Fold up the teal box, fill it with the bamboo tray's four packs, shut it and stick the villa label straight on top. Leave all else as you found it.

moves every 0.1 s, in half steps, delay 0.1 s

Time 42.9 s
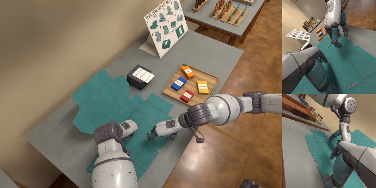C553 R524728356484599506401484497038t522517645i523597643m508554593e655718403 L482728355486599505442496419067t521502653i521382655m509446593e502672227

R506540492475522498500t501502494i501498495m500500501
R502524494t501505498i501495498m500500499
Rt502514497i502487497m500500496
Rt502515497i502485496
R500504500500500500500t501509497i501492497m500500496
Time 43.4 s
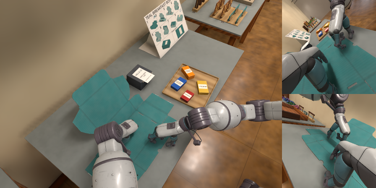C553 R525736354485598490402487517024t523527638i524588639m508554591e659724396 L483728355486599505442496419067t521502653i521382655m509446593e502672227

Rt500493497i499508498m500500504
Rt499486499i498514500
Rt499488501i498511502
Ri499505502 L503498499
L505494498
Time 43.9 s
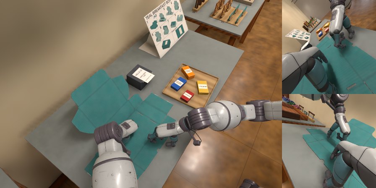C553 R525736354485598490402487517029t524524635i524592636m508554593e660724396 L482728355486599505442496419067t521502653i521382655m509446593e502672227

L505494498
hold
hold
R497500501 L498504499
R495498502 L496514500
